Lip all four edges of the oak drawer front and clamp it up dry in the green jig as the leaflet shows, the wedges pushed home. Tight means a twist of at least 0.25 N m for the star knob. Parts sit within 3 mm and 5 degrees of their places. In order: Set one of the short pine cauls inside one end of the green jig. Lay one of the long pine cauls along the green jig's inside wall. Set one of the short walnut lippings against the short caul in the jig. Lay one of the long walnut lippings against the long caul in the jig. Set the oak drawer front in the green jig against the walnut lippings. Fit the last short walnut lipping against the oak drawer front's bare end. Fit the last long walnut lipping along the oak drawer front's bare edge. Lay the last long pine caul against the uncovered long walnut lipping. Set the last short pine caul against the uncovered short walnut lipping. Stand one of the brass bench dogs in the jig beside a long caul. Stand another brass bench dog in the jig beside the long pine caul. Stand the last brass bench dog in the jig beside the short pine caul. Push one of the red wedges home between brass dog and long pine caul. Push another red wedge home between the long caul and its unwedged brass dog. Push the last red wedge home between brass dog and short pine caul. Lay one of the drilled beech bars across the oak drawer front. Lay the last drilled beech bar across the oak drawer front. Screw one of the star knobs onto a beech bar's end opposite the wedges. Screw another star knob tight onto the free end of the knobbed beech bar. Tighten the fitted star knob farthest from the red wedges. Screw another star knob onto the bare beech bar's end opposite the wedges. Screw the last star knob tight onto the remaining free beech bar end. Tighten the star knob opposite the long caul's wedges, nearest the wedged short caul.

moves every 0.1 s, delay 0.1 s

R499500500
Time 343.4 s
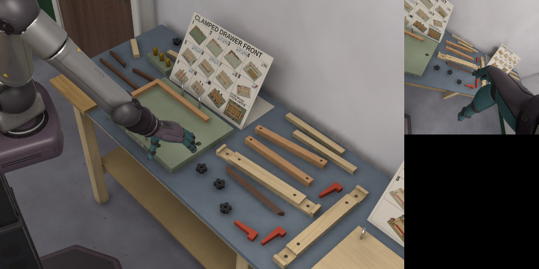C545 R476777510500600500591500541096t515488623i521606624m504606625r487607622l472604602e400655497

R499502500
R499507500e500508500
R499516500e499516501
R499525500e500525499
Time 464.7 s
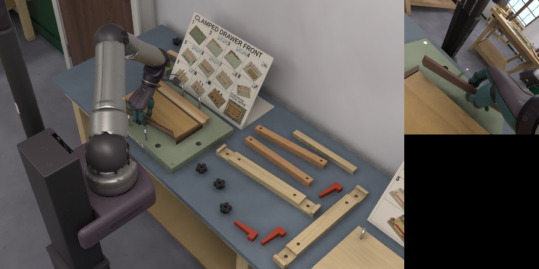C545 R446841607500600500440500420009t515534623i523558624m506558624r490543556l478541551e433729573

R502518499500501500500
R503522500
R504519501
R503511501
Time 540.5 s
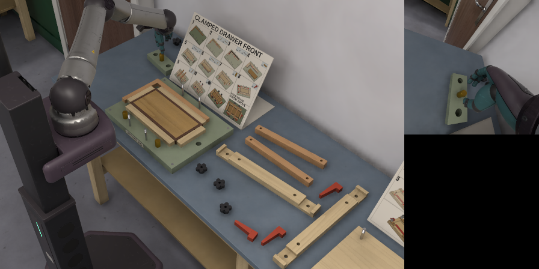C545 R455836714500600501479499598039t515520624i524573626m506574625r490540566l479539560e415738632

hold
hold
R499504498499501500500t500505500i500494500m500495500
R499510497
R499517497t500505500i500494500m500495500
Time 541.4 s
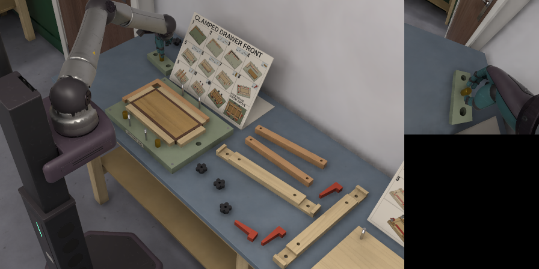C545 R455843713500600499480501598022t515527624i524564626m506565625r490540566l478539560e415742633

R500502498t500505500i500494500m500495500
R500500498t500505500i499493500m500495500
Rt500504499i499497499m500499499
Rt501511496i498494497m500496497r500500498l500500498
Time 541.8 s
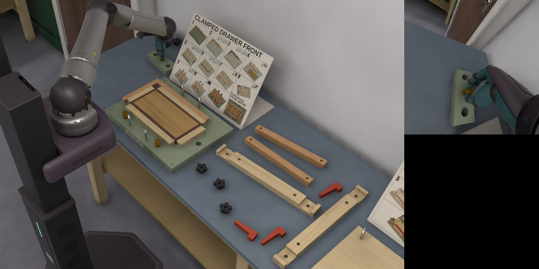C545 R455845713500600500480500598014t515531625i525558627m506560626r490540566l479539560e416743633

Rt502519493i498491496m500493496r500500497l501500497
Rt502520493i498489496m500491496r500500497
Rr500500497l501501497
Rt502518494r500500497
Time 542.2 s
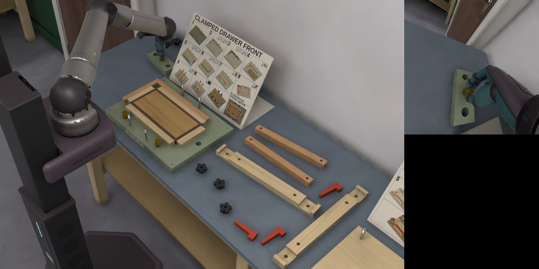C545 R455845713500600500480500598012t515533624i524558626m507560625r490540563l479539557e416743633

R500497498r500500497l500501498
R500486498r500500497l500500498
R500473496
R501464486500503500500r500501497l500501498
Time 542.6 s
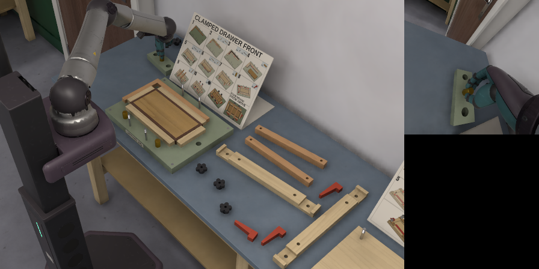C545 R455844713500600499480501598012t515533624i525557626m507560625r490540560l479540554e415742633

R502464471500506500500
R504474453500510500500
R505484441500513500500r499501499l500501499
R506492434500515500500e490460482
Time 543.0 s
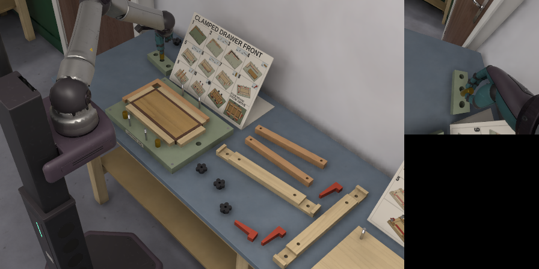C545 R456833705500600500486500599011t515532624i525557626m507560625r490541557l478541552e412729629

R506495432499515500500e492465482
R507495431499515500500r500501499e494469483
R507495432499515500500e496472483
R509495432500515500500e497476484
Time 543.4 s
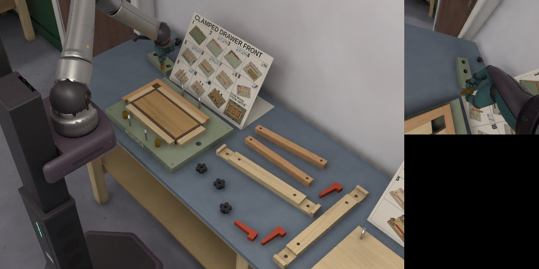C545 R458831683500600500504500600011t515532624i525557626m507560625r490542556l478542551e409715623

R510495433500515500500e499480486
R513495433500515500500e501483487
R515495433499515500500e503486489
R518495434499515500500e506490491
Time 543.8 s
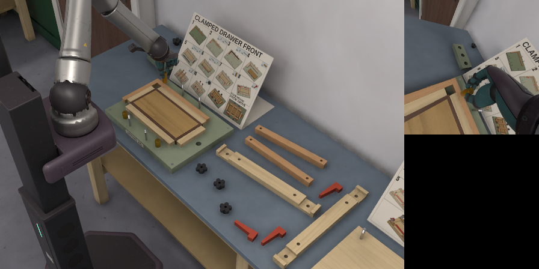C545 R462829660500600500522500597011t515532624i525557626m507560625r490543556l478542551e408707617

R520495435500515500500e510492492
R523495436500515500500e514494493
R525495436500515500500e518496493
R527495438499515500500e522498493
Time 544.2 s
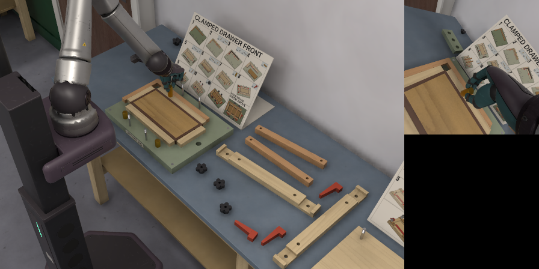C545 R469828637500600500540500592011t515532624i525557626m507560625r490543556l478542551e411704614

R529495438499515500500e525500493
R531495440500515500500e529501493
R532495440500515500500e532503492
R532496440500515500500e534504491
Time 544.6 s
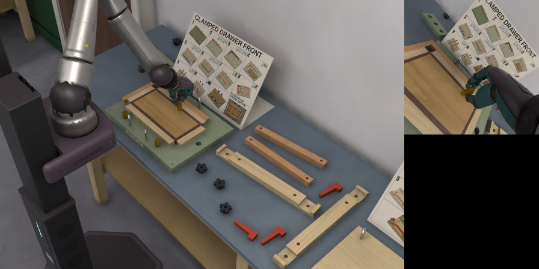C545 R479826616500600500556500583011t515532624i525557626m507560625r490543556l478542551e420704612

R532498441500515500500e536507491
R530507445500514500500e539515495
R527516451499512500500e541524498
R519525465499508500500e537530503
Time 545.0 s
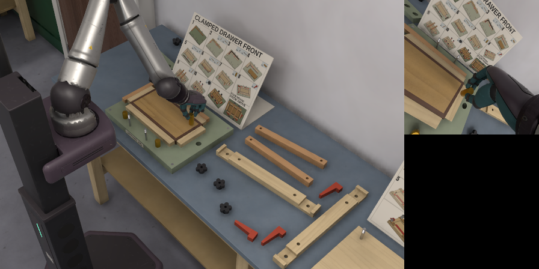C545 R490826596500600500570500572011t515532624i525557626m507560625r490543556l478542551e432706609

R511528479500505500500e530531506
R504520490
R501510496t503519494i497490496m499492497r500501500
hold
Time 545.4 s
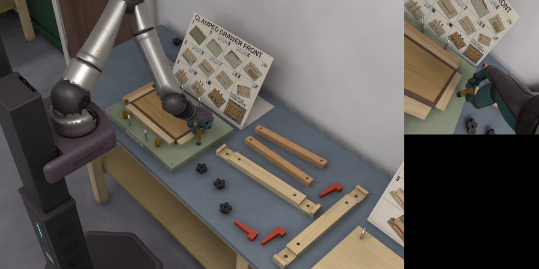C545 R495835587500600500575501566011t515532624i525557626m507560625r490543556l478542551e443716611

hold
hold
hold
hold
R499499500
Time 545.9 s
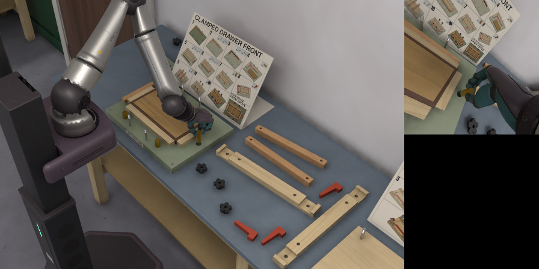C545 R495836587500600500575500566011t515533624i524558626m506560625r490543556l478542551e444717611

hold
hold
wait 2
R500501499
R499503500
